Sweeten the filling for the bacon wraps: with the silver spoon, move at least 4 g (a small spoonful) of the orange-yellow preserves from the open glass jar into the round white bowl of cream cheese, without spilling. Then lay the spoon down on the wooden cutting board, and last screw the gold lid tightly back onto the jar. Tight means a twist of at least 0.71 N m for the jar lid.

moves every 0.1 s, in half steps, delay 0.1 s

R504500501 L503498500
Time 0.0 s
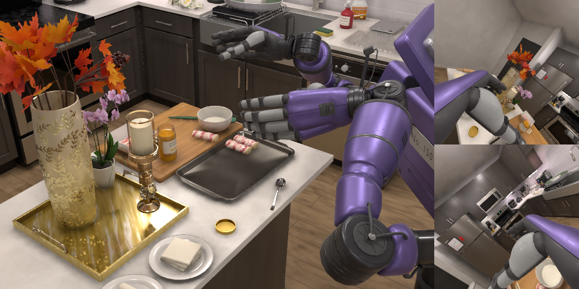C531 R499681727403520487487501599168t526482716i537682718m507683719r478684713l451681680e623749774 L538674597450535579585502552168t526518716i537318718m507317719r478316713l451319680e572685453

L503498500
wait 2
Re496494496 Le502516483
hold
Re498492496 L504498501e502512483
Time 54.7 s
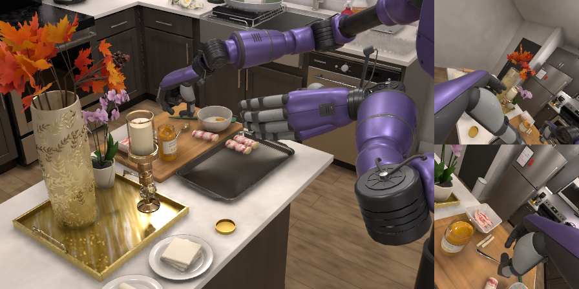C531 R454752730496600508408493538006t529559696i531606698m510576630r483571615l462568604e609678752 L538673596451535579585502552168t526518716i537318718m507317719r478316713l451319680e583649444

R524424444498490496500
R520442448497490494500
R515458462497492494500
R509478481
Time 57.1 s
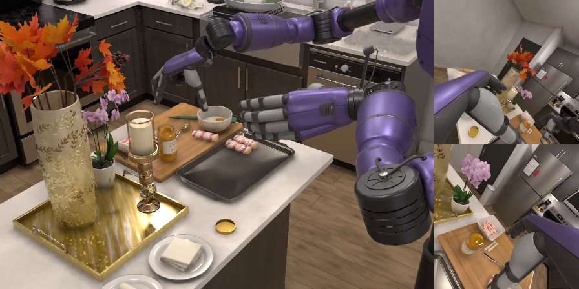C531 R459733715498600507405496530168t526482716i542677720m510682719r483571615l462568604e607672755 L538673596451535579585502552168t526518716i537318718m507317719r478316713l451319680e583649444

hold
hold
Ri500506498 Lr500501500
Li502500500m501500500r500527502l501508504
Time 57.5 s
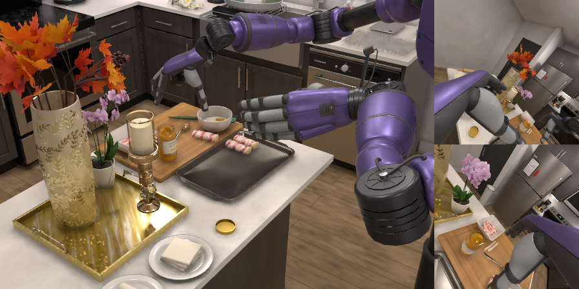C531 R459733715498600507405496530168t526481716i542676720m510683719r483571615l462568604e607672755 L538673596451535579585502552168t526518716i537318718m507317719r478316713l451319680e583649444

Li504500500m502500500r501575485l503547510
Lm503500500r503606436l511600484
Li503499500m503500500r504578409l511600434
Lr502531433l507554418
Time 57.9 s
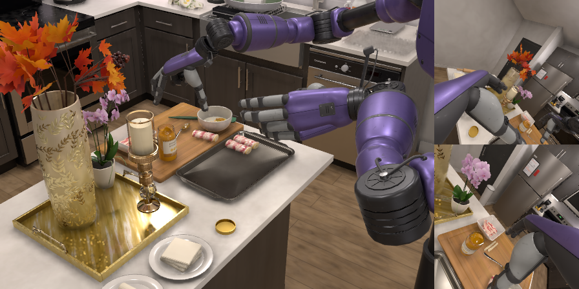C531 R459733715498600507405496530168t526481716i541679720m510683719r483571615l462568604e607672755 L538673596451535580585502552168t526519716i540318718m509317719r480400691l456378688e583649444

Lr501503473l501508446
Lr501501496l499496485
Lr501500496l501499495
Lr501500496l501500497
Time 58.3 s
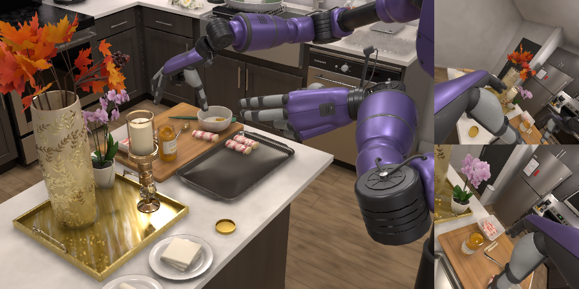C531 R459733715498600507405496530168t526481716i541679720m510683719r483571615l462568604e607672755 L538673596451535579585502552168t526519716i542317718m511317719r482431623l462431607e583649444

Lr500498493
Lr500500497
Lr500499497
hold
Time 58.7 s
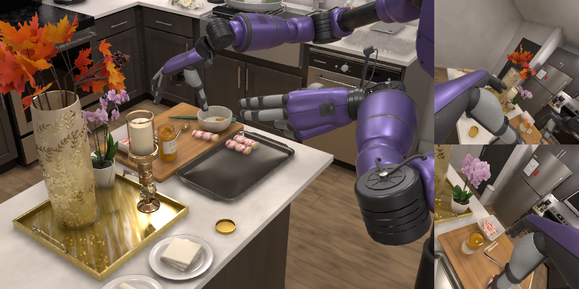C531 R459733715498600507405496530168t526481716i541679720m510683719r483571615l462568604e607672755 L538673596451535579585502552168t526519716i542317718m511317719r483430617l463431605e583649444

hold
hold
R512496481499496504500t500512502i500497500m501494500 L502500486505500494500t500495501i500508501m500505500e525522460
R521494459500490508500t500519502i500490500m501487500 L501502469511500488500t500488502i500515501m500512500e546546431
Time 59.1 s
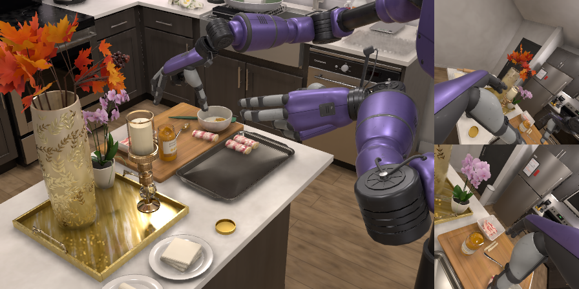C531 R459733715498600507405496530168t526481716i541679720m510683719r483571615l462568604e607672755 L538673596451535579585502552168t526519716i542317718m511317719r483430616l463431604e583649444

R531492436501488514500m500487500 L502502448516502485500t500488501i500513500m500512500e572566409
R538490419501484517500t500512500m500487500 L502502432520502481500t500487500i500511500m500512500e590574398
R544490410502482518500t500511500i500493499m500487501 L500504425524502479500t500490500i500512500m500512500e604574394
R542492409500482518500t500513500i500490500m500487501 L499504424526502477500t500488500i500512500m500512500e611568401
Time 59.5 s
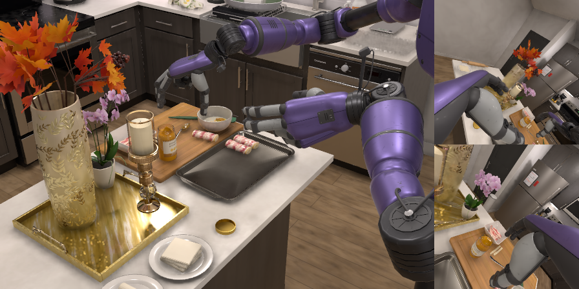C531 R464731700485599507403484519138t526503718i541668720m511666719r483571615l462568604e615674758 L537674585457533584585482550141t527502718i542336719m511333719r483430616l463431604e600665424

R542494406498482517500t500512500i500489500m500488500 L497506422526500477500t500488500i500512500m500512500e612562412
R540496404499480516500t500510500i500489500m500488500 L497506422526500477500t500489500i500512500m500512500e611552422
R542498403499480513500t500509500i500490500m500488500 L499508424526500477500t500489500i500512500m500512500e607544432
R540500404498480511500t500509500i500489500m500488500 L499506424524498479500t500490500i500512500m500512500e602538441
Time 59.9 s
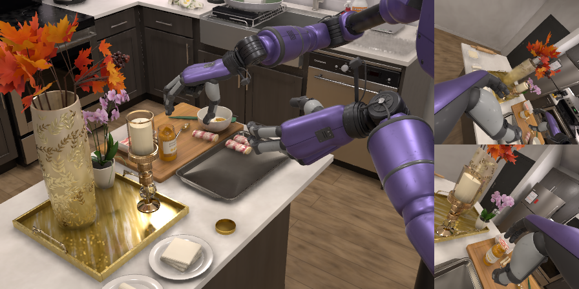C531 R470730682471596506405471507110t526516718i541655720m511651719r483571615l462568604e620678758 L537675571464526589580460544114t527489718i542351719m511347719r483430616l463431604e617674411

R539504406498480509500t500508500i500489500m500495500 L499508424524498479500t500490500i500505500m500512500e595532451
R538508405499480504500t500502500i500489500m500494500 L498508425524500479500t500491500i500505500m500505500e584508449
R536510403500480500500t500501500i500495500 L498508425523500478500t500497500i500502500m500504500
R536514403500480497500t500498500i501500500m500499500 L498506425523500478500t500497500
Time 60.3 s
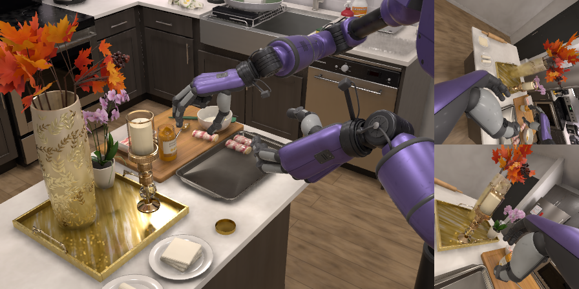C531 R478730661463593501407464494089t526526718i541641720m511640720r483571615l462568604e621684755 L536677555469516594571438534089t526477718i542361719m511361719r483430616l463431604e638678398

R535518405500480494500t500506499i500498499m500497499r499500498l501501499e461526454 L499506424523500478500t500499500i500501500
R533520406500482492500t500502500i500498500m500499500r499500500l501500500e454522450 L500506425523500478500t500493499i500504499m500504499r500499496l501500497
R532524408501482487500t500504500i500497500m500497500r500500499l501500499 L500508425521502476500t500499500i500501500m500501500r499500500l501500500
R532528408502482483500t500498500i500499500m500501500r500500501l500500501 L498508425520502475500i500499500m500499500l500500501
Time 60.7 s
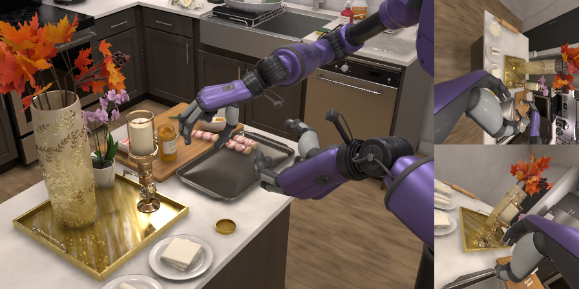C531 R485735638468595498408468479083t527528717i541637719m511636719r482571615l463568604e614690745 L536678538472503596556419519080t527472717i542365719m511365719r483429614l463431603e656665381

R529530408502482480500 L498508428519502476500r500500502
R528530409502482480500r500500501 L499506435519502479500
R529532411502482480500 L502504448515502484500
R529532408502484480500e437510424 L502504462511502488500
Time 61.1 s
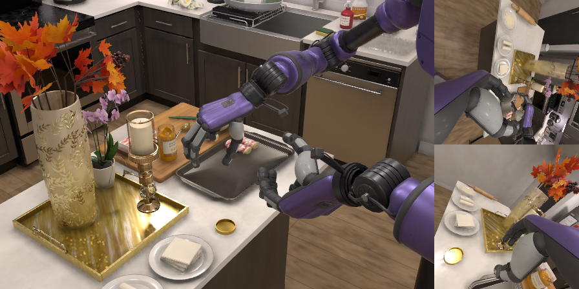C531 R491742620480598498407481468084t526527717i541636719m511637719r483571615l462569604e606693736 L535678524473494596541409506084t526473718i542363719m511363719r483430616l462431605e663657375

R528532409502484480500 L502502480505500494500
R527534414503484481500
R523548429501488484500
R517558451498492490500
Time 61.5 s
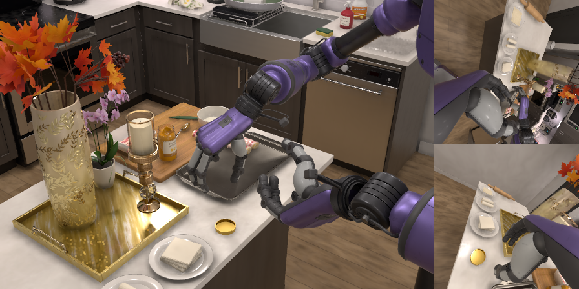C531 R498751598498600501411498455084t526526717i541636719m511637719r483571615l462569604e593696717 L534679518472490596536407501084t526473718i542363719m511363719r483429616l462431605e666655374

R512560478498496496500
R506550497
R504530504
hold
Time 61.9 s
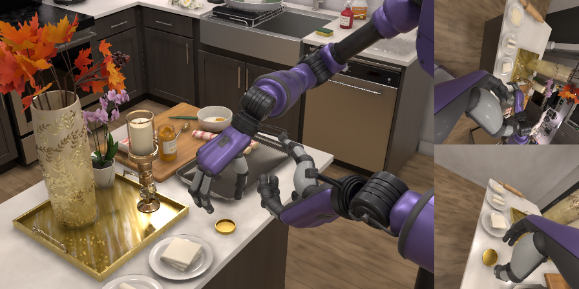C531 R500763594502600502412503452084t526526717i541637719m511637719r483571615l462569604e594699714 L534679519472490596536407501084t526473718i542363719m511363719r483429616l462431605e666655374

hold
R501498501499500501500
R501500501
hold
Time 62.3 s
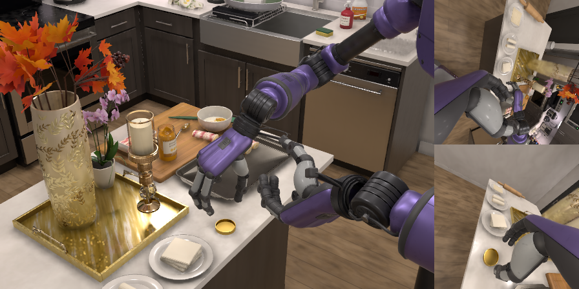C531 R500763594501600501412501452084t526526717i541637719m511637719r483571615l462569604e595700715 L534679519472490596536407501084t526473718i542363719m511363719r483429616l462431605e666655374

hold
L504498501
R501500501 L507498501
R501500501
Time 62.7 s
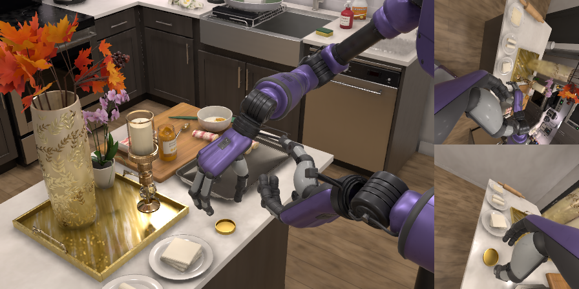C531 R500763594501600500412501452084t526526717i541637719m511637719r483571615l462569604e595700715 L535679519473490596536407501084t526473718i542363719m511363719r483429616l462431605e666655374

hold
hold
R507518495
R511540488
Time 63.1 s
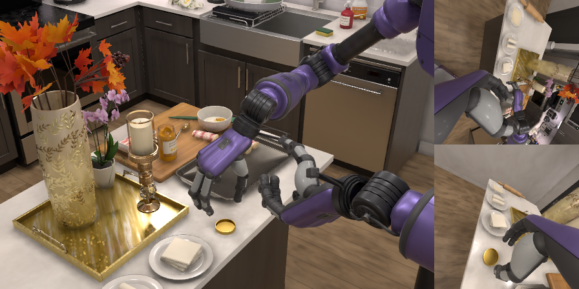C531 R500763594501600500412501452084t526526717i541637719m511637719r483571615l462569604e595700714 L535679519472490596536407501084t526473718i542363719m511363719r483429616l462431605e666655374

R515560484 L501498501
R512564484499502501500e504520469
R508556491
R506542500
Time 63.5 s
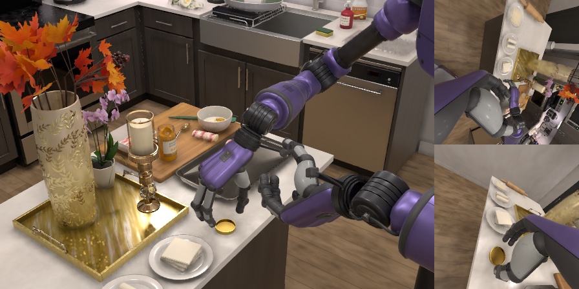C531 R502775591502600501412502453084t526526717i541637719m511637719r483571615l462569604e597703712 L535679519472490596536407501084t526473718i542363719m511363719r483429616l462431605e666655374

R506528500
R503518500
hold
Ri500501500
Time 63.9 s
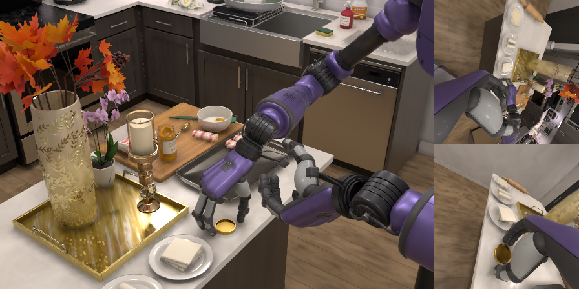C531 R502782590501600500412501453084t526526717i541636719m511637719r483571615l462569604e600706711 L535679519472490596536407501084t526473718i542363719m511363719r483429616l462431605e666655374

hold
hold
R504502501t500505500i500495500m500496500
Ri500495500
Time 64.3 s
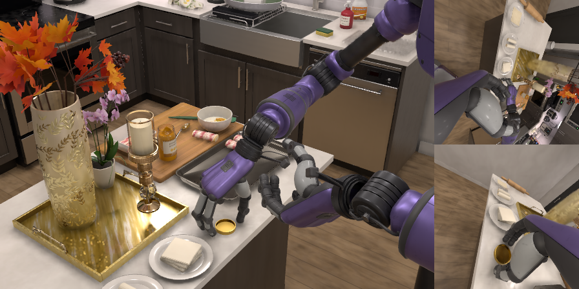C531 R502782590501600500412501453084t526527717i541637719m511637719r483571615l462569604e600706711 L535679519472490596536407501084t526473718i542363719m511363719r483429616l462431605e666655374

Rm500496500
Rt500504500i500496500m500496500
Ri500496500m500496500
Rt500503500i500496500m500496500
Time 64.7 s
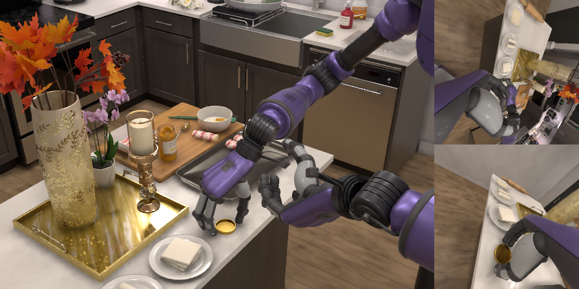C531 R502782590500600500412500453075t527531717i541633719m511632719r483571615l462569604e600706711 L535679519472490596536407501084t526473718i542363719m511363719r483429616l462431605e666655374

Rt500504500i500496500m500496500
Ri500495500m500496500
Rt500504500m500496500
Rt499504500i500495500m500496500
